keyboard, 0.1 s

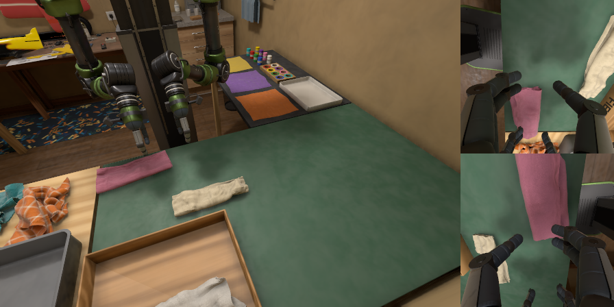R -320 480 539, 2 99 -10, -36 10 93, 46, tips 0 -32 145, 12 31 147, -12 31 146. L -184 478 599, 2 100 -9, 39 -9 -92, 50, tips 0 34 145, 12 -33 146, -12 -33 147. Base. Camera 600, -3 70 72, 100 4 0

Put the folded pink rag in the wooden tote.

R> a2 w1 L> a2 r1 w1 B -8 -25 0.0
